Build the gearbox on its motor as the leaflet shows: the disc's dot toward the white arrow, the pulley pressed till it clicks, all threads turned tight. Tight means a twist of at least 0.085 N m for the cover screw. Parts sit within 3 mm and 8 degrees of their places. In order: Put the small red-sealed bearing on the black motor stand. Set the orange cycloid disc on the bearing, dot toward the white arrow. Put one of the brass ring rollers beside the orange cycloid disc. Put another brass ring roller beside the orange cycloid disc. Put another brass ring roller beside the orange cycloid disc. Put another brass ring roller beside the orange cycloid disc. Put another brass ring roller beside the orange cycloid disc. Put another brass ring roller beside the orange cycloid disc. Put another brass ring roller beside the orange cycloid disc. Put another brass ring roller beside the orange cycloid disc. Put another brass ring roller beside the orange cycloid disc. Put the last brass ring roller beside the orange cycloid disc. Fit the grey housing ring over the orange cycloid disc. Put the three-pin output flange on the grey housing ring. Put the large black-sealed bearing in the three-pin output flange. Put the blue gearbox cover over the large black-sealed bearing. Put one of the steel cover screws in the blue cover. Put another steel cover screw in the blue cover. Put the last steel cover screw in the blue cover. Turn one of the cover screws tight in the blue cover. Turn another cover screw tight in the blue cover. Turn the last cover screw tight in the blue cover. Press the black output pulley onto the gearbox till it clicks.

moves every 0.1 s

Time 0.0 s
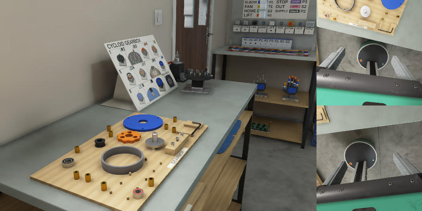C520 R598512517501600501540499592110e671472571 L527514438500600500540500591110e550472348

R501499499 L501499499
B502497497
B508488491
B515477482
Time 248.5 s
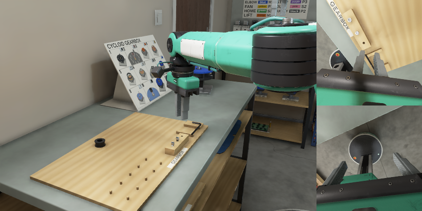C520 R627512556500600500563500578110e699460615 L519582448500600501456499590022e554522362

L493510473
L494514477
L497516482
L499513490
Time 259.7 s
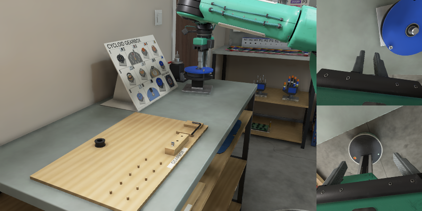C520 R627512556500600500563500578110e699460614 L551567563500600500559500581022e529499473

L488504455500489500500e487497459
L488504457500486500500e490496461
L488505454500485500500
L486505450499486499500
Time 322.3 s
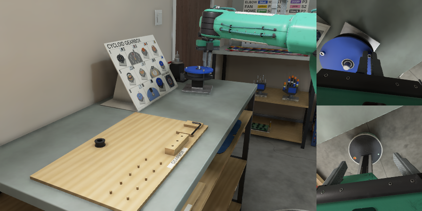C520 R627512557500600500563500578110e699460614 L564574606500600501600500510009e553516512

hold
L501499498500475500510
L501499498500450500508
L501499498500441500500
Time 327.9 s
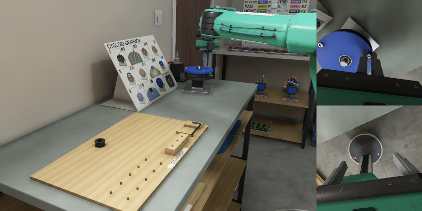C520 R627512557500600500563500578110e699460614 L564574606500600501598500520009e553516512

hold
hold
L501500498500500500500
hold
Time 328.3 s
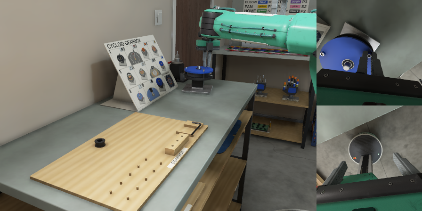C520 R627512557500600500563500578110e699460614 L564574606500600501600500509009e553516512

L501500498500496500510
L501500498500475500507
L500499498500453500500e503497503
L500498498500442500500
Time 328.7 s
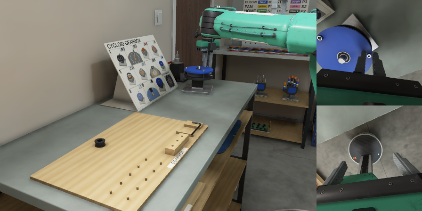C520 R627512557500600500563500578110e699460614 L564574605500600500585500552016e554516512

L500498499500440500500
L500499499501441500500
L500499498501442500500
L500499498501441500500
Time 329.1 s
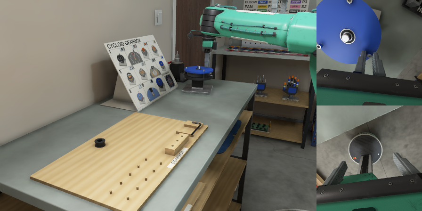C520 R627512557500600500563500578110e699460614 L564574605500600500513500599016e554515512

L500499498501440500500
L501498499501440499500
L500498498500442499500
L500499498500442500500
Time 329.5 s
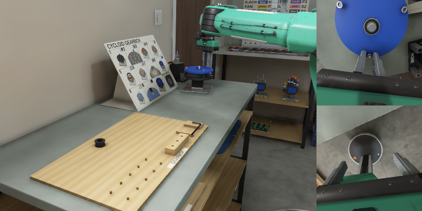C520 R627512557500600500563500578110e699460614 L564574605500600500431500573016e554514512

L500499499500441500500
L500499499501441500500
L500499498501441500500e502493502
L500498498500441500500
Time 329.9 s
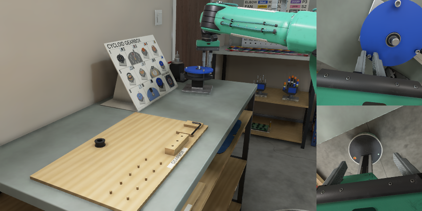C520 R627512557500600500563500578110e699460614 L564574605500600500400500492016e554512512

L501498498500442500500
L500499498500442500500
L499499498500441500500
L500499499501441500500
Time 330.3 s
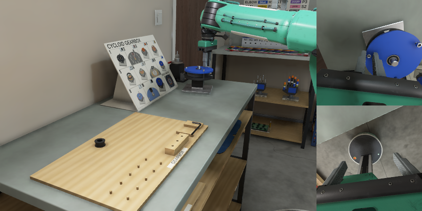C520 R627512557500600500563500578110e699460614 L564574605500600500443500418016e555510512

L501499499501441500500
L500499498500441500500
L500498498500441500500
L500498499500441500500
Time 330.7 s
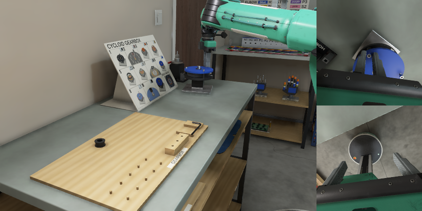C520 R627512557500600500563500578110e699460614 L564574605500600500528500404016e555508512

L501499498500442500500
L501499498500442500500
L500499498501445500500
L500499499501465500500
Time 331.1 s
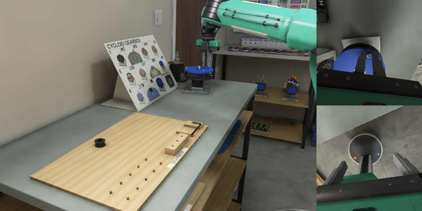C520 R627512557500600500563500578110e699460614 L564574605500600501589501454016e556506513

L500499499500491500484
L501499498500523500500
L501499498500547500500
L501499498499557500500
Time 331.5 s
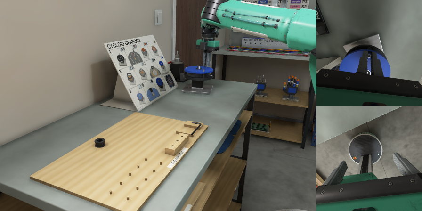C520 R627512557500600500563500578110e699460614 L564574606500600501562501422009e556506513

L501499498499559500500
L501499498500559500500
L501499498500559500500
L501499498500559500500
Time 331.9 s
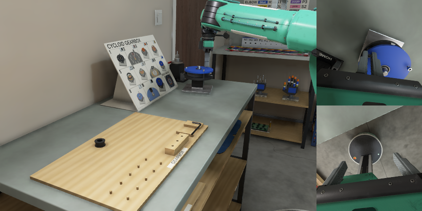C520 R627512557500600500563500578110e699460614 L564574606500600500479500402009e555509513

L501499498500559500500
L501499498500559500500
L501499498499559500500
L501499498499559500500
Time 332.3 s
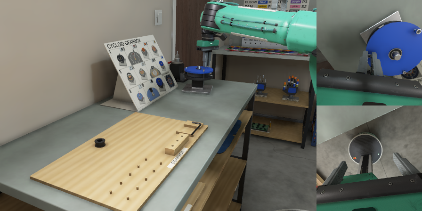C520 R627512557500600500563500578110e699460614 L564574606499600500411500455009e554511512

L501499498500559500500
L501499498500559500500
L501499498500559500500
L501500498499559500500
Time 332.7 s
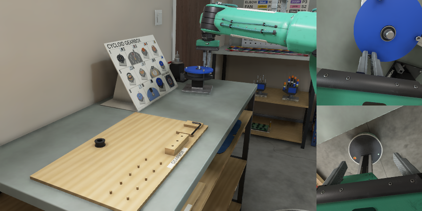C520 R627512557500600500563500578110e699460614 L564574606499600501408499540009e554513512

L501500498499559500500
L501500498499560500500
L501500498500559499500
L501500498499559499500
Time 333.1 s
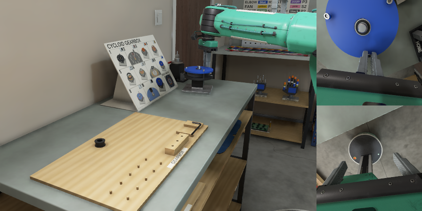C520 R627512557500600500563500578110e699460614 L564574606500600501473499596009e554514512

L501500498499559500500
L501500498500559500500
L501500498500559500500
L501500498499559500500
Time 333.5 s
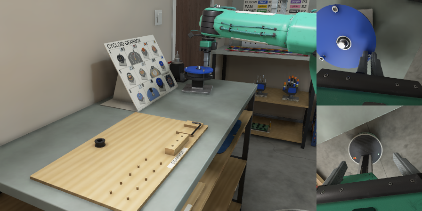C520 R627512557500600500563500578110e699460614 L564574606500600501558500581009e554515512

L501500498499559500500
L501500498500559500500
L501500498500555500500
L501500498499535500500
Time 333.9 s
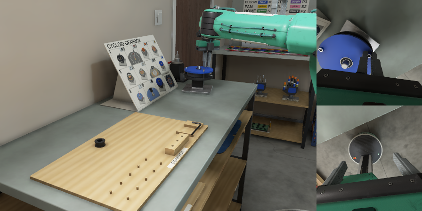C520 R627512557500600500563500578110e699460614 L564574606500600501599500514009e553516512

hold
L501500498500502500500
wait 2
L500499498500500500500
hold
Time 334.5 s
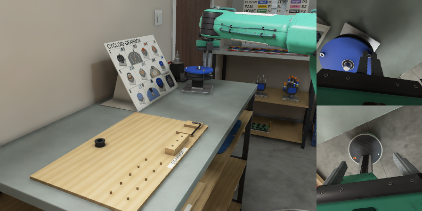C520 R627512557500600500563500578110e699460614 L564574606500600501600500508009e554516512

hold
hold
L501499498500476500510
L501500498500453500508
L501499498500445500500
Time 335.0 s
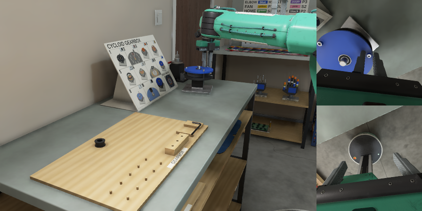C520 R627512557500600500563500578110e699460614 L564574605500600500591500541019e554516512

L500498498501446500500
L500498499501445500500
L500499499501445499500
L501499499500446499500
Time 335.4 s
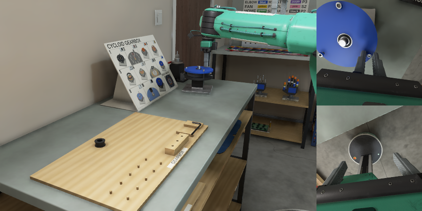C520 R627512557500600500563500578110e699460614 L564574606500600500532500595017e554516512

L500499498500445500500
L500499498500444500500
L500499498501446500500
L500499498501445500500
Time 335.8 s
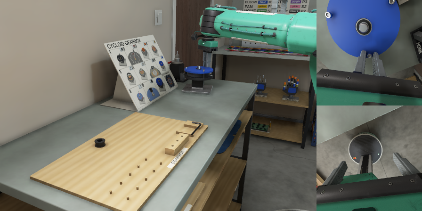C520 R627512557500600500563500578110e699460614 L564574605500600500452500588017e554515512

L500499498500445500500
L500499499500445500500
L501499499500446500500
L501499498501446500500
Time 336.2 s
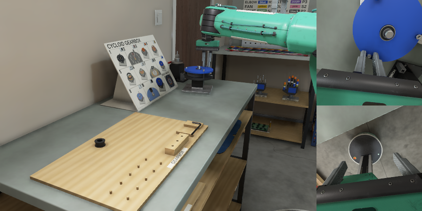C520 R627512557500600500563500578110e699460614 L564574606500600500403500524017e554514512

L500499498501446500500
L500498498500445500500
L500498499500445500500
L500499499500445500500
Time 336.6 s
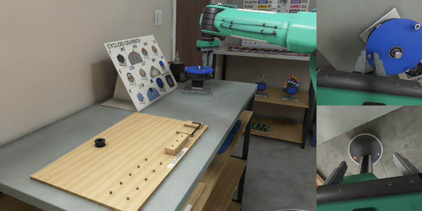C520 R627512557500600500563500578110e699460614 L564574606500600500416500445017e554513512

L500499498500446500500
L501499498500445500500e503495501
L500499498501445500500
L500499498500446500500
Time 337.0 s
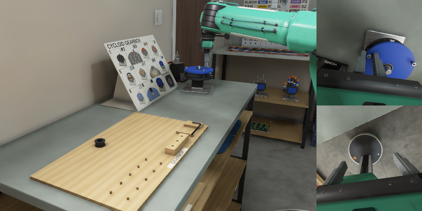C520 R627512557500600500563500578110e699460614 L564574605500600501483501401017e554511512

L500499498500445500500
L501498499500445500500
L500498499501445500500
L500499499501445500500
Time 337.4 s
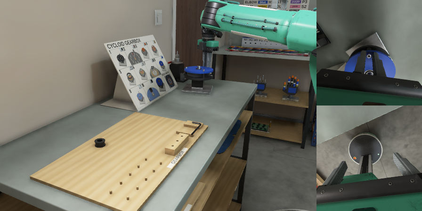C520 R627512557500600500563500578110e699460614 L564574606500600501560501420017e555509512

L500499498500449500500
L501499498500468500500
L500499498500492500484
L500499498500523500500
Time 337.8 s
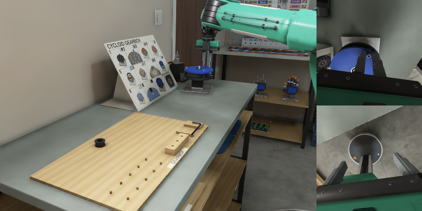C520 R627512557500600500563500578110e699460614 L564574606500600500590501457015e555508513

L500499498500547500500
L501499498500557500500
L501499498500559500500
L501499498499559500500
